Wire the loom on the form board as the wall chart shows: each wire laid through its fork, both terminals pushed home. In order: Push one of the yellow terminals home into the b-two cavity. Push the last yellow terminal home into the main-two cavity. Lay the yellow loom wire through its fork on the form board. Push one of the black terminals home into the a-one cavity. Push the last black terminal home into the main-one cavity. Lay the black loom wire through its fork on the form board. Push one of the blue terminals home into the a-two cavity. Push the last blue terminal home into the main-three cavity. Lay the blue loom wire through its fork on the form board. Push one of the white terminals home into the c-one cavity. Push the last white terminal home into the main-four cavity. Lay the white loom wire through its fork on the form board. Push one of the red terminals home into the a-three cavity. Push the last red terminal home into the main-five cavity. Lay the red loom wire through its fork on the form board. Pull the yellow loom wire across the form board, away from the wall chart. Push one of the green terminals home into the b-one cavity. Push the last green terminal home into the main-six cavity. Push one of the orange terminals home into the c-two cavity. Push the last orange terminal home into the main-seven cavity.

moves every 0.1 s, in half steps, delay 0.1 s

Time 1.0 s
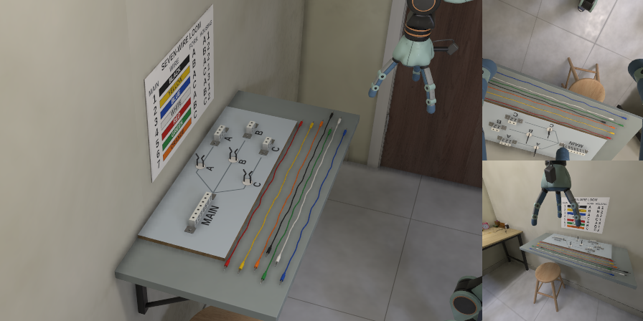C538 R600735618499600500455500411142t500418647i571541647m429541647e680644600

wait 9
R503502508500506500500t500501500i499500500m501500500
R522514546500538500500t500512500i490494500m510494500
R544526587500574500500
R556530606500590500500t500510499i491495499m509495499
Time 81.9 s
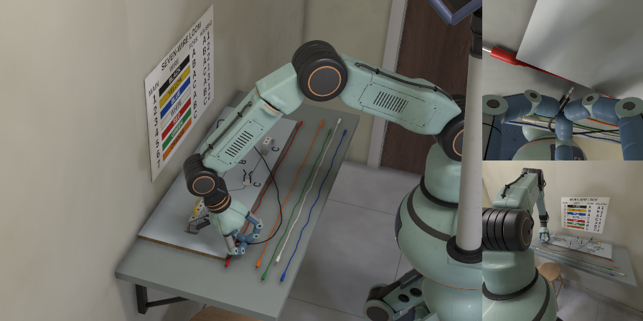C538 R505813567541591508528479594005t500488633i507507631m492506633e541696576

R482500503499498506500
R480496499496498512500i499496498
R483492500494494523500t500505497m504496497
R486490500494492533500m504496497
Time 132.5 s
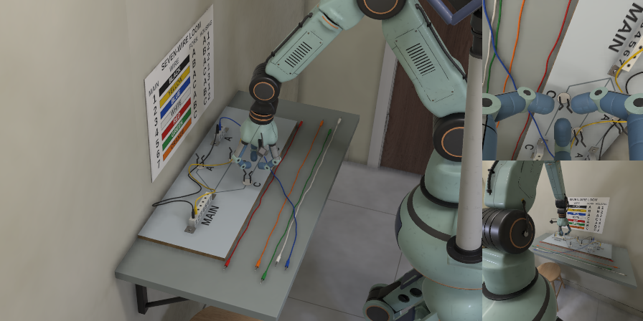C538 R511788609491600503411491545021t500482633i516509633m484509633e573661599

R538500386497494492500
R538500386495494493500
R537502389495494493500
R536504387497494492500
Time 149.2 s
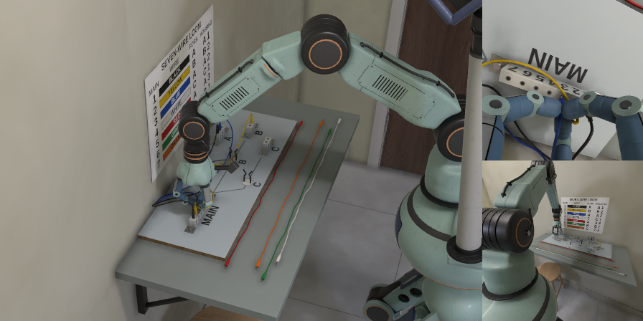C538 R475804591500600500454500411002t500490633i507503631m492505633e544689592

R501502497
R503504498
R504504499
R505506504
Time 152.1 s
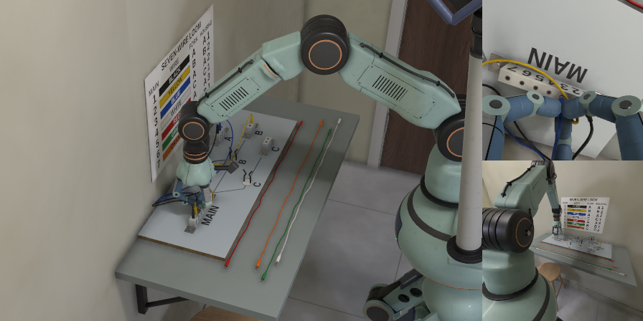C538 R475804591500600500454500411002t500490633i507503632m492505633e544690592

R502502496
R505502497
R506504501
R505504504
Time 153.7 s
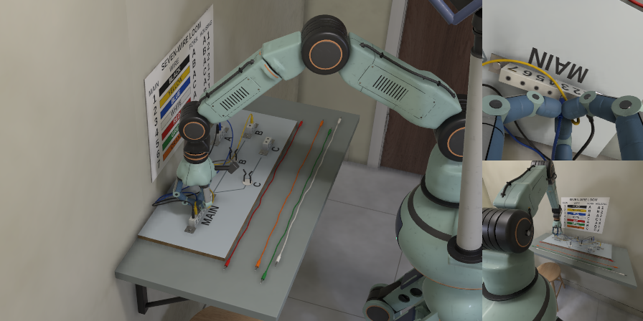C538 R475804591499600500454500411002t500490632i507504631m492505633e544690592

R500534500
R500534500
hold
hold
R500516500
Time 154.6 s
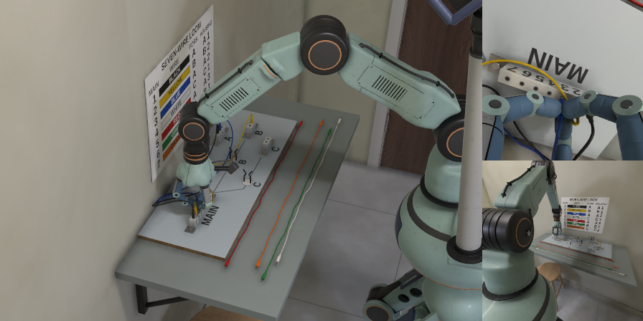C538 R475804591500600500454500411002t500490632i508503631m493505633e544690592

hold
R498500501
R498498501
R497498499
R496498498
R495498496
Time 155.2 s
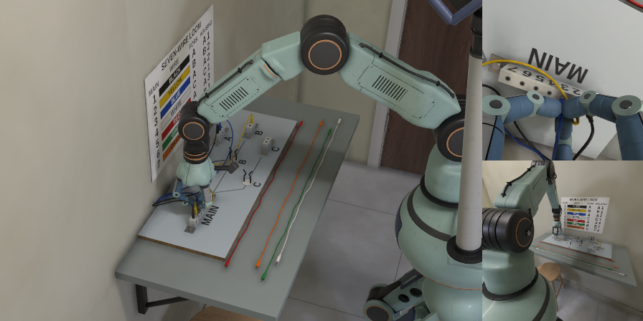C538 R475804591500600500454500411002t500490632i507503632m493505633e544690592

R498500494
R501500494
R504500495
R505502497
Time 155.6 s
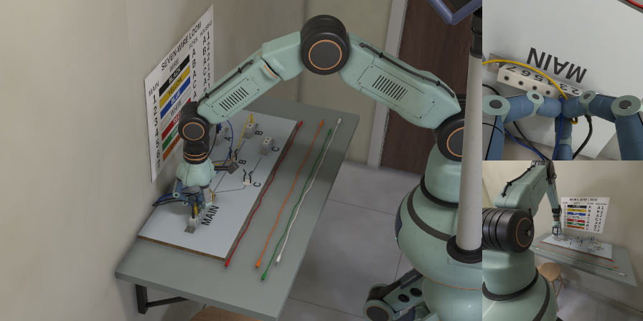C538 R475804591500600500454500411002t500490633i507503632m493505633e544690592

R506502501
R505504504
R503504505
R502504506
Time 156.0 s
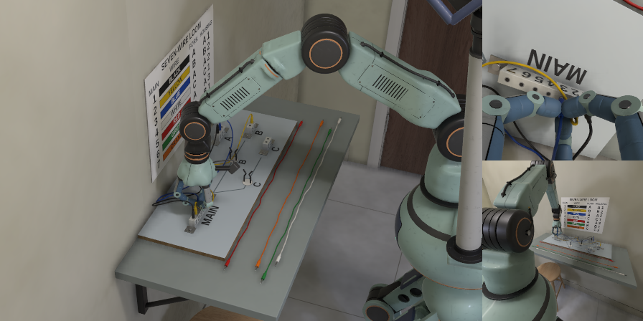C538 R475804591499600500454500411002t500490633i507503632m493505633e545689592

R500504507
R498506508
R496506508
R495506506
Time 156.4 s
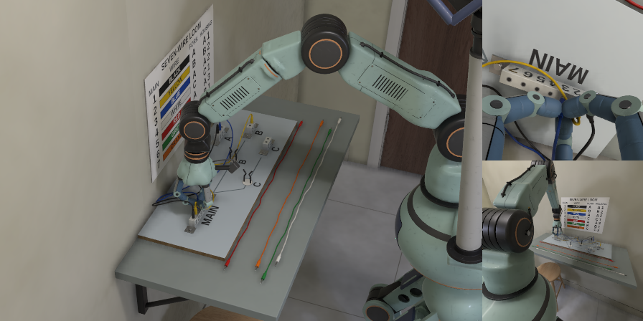C538 R475804592500600500455500411002t500490633i507503632m493506633e544689592

R493506505
R494508502
R494508499
R497512499
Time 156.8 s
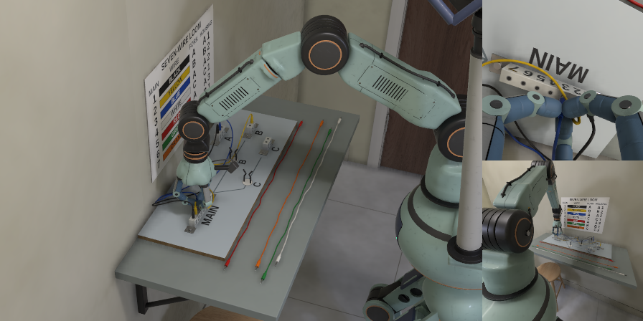C538 R475804592500600500454500411002t500490632i508503632m493506633e544690592

R499518498
R500526500
R500534500
R500534500
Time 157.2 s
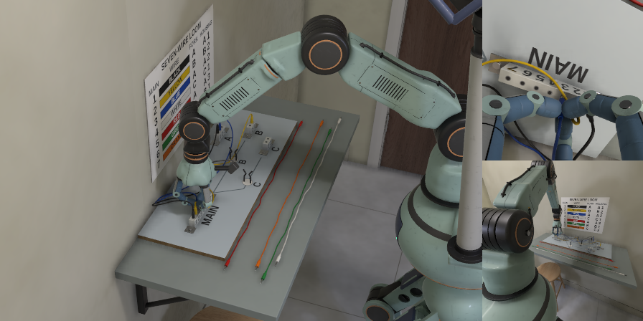C538 R475804592499600500454500411003t500490632i508503631m493506633e544690592

R500532500
hold
hold
R500516500
R500504500
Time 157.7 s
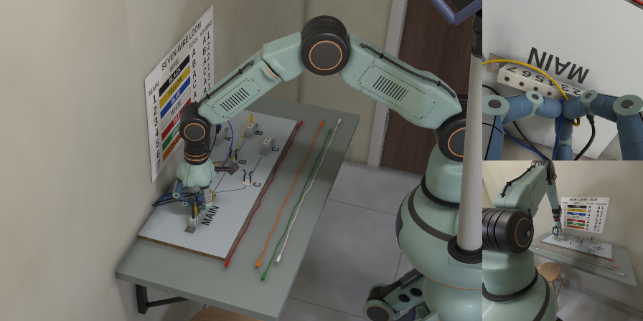C538 R475805591499600500454499411003t500490631i508503630m493506632e544690592

R500502500
hold
hold
R500504500
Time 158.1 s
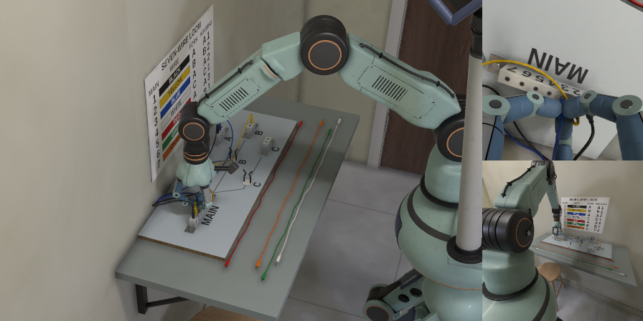C538 R475804591500600500454500411002t500490632i508503631m493506633e544690592

R502504499
hold
R502506499
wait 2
R502504499t500514490i483491486m517489484
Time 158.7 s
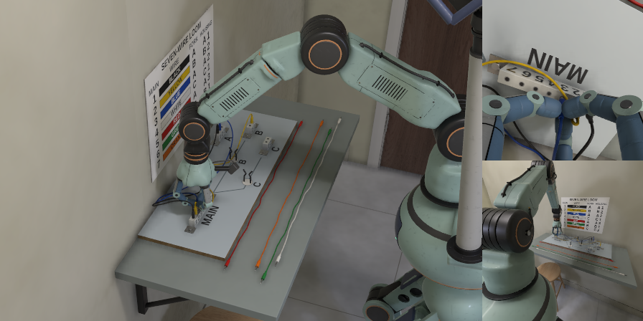C538 R475804591500600500454500411002t500490632i508503632m493506633e544690592

R502502499t500511494i487494491m513491489
Rt500509495i490495493m511492491
R502502499t500507496i492496494m509493493
Rt500506496i493497495m507494494
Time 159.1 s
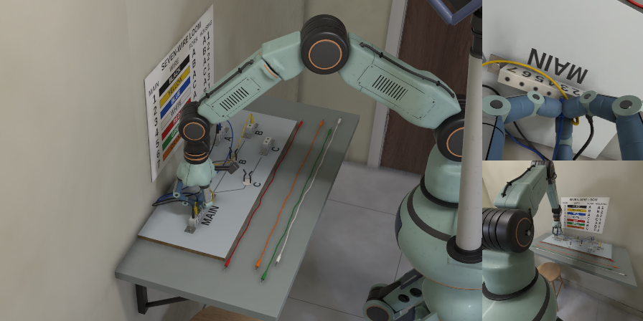C538 R475804591500600500454500411002t500490633i508504632m493506633e544689592

Rt500505497i494498496m506495495
Ri495498497m505495496
Rt500504498
Rt500505497i494497496m506495495
Rt500510493i488494490m513491489
R502504499t500515488i482490483m519487481
R502508499t500517487i480489481m521486479
R502512499
R502518499
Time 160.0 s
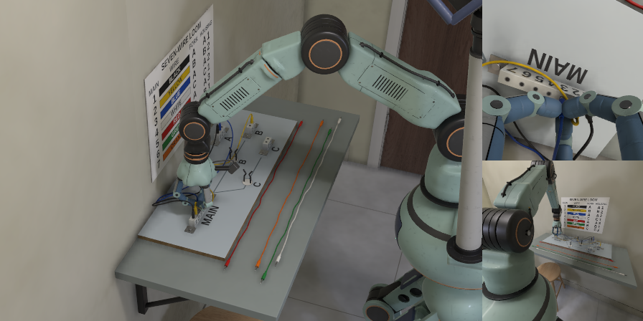C538 R475804591500600500454500411002t500490632i507504632m493506633e544689592

R502522499
R502526499
R502526499
R502522499
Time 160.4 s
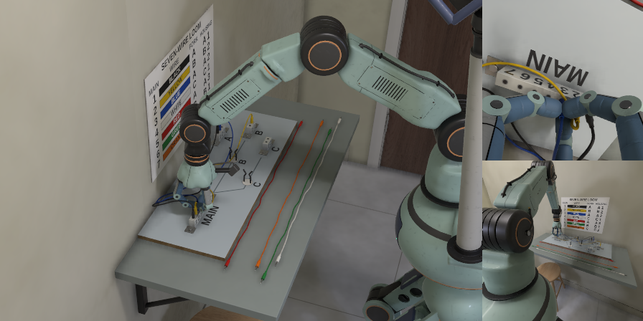C538 R475806591499600500454500411002t500490632i508504632m493506633e544690592

hold
hold
R500508500
R500498500
R500496500
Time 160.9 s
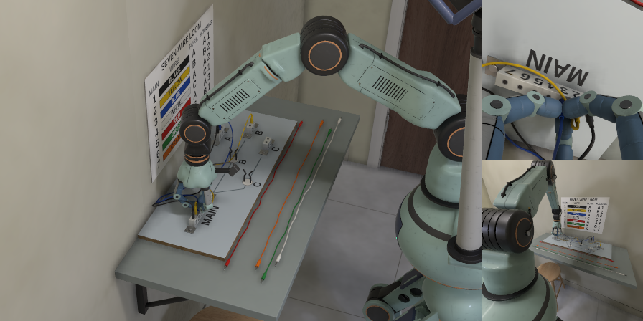C538 R475805591499600500454500411002t500490632i507504632m493506633e544690592

R500496500
hold
Rt500517486i479489479m521486478
Ri479489480
Rt500511490i486492486m515490484
Rt500499497i498500495m502497494
Rt500491500i508505499m492503498
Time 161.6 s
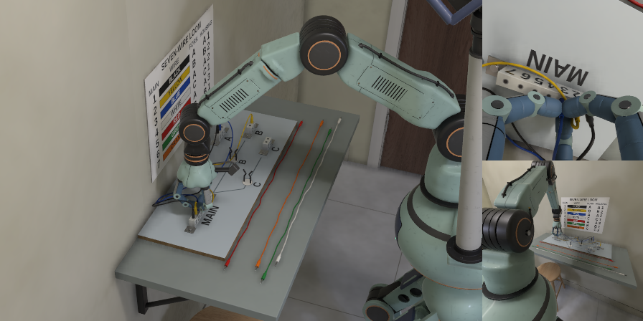C538 R475805591500600500454500411002t500491633i507504633m493506634e544690592

Rt500490501i510507501m490504500
Rt500492501i511507502m490505502
Rt500497500i505503501m495502501
Ri501501500m499501500
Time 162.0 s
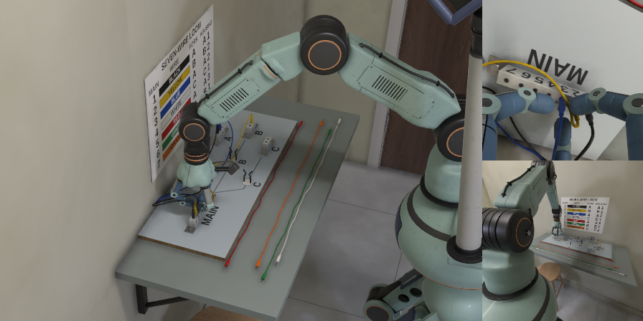C538 R475805591500600500454500411021t500481633i516509632m484509632e544690592

R500496500
R501464504i499499500
R501432512
R503426529500508500500
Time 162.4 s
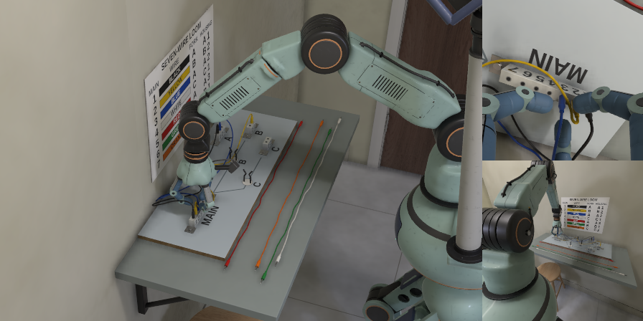C538 R475802592500600500455500411023t500480633i517510632m483510632e545688592

R503440547500520500500m500499500
R502460555500542500500
R502480555501564497500
R502492552502578499500
